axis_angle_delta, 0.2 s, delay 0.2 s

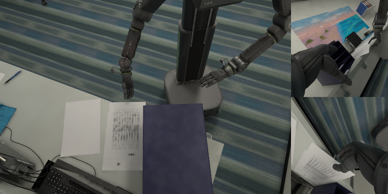R 236 -518 16, 98 -17 -12, -12 2 -99, 22, tips 13 22 105, 17 57 105, 3 57 105, -10 57 102, -23 59 92. L 309 -80 122, 23 -68 -69, -22 66 -72, 81, tips 13 11 103, 19 -107 95, 3 -111 99, -12 -107 94, -28 -96 80. Camera 853 -400 1181, -45 0 -89, 17 98 -9

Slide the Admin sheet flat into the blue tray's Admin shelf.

right position: 3.1 0.2 -2.0; rotation: -0.16 -0.99 -0.03 6.8; gripper: 2.2; thumb: 0.0 0.0 0.0; index: 0.0 0.0 0.0; middle: 0.0 0.1 0.0; ring: 0.0 0.0 0.0; little: 0.0 0.0 0.0
left position: 0.1 0.0 0.0; rotation: -0.39 0.92 -0.10 0.1; thumb: 0.0 0.0 0.0; index: 0.0 0.0 0.0; middle: 0.0 0.1 0.0; ring: 0.0 0.0 0.0; little: 0.0 0.0 0.1
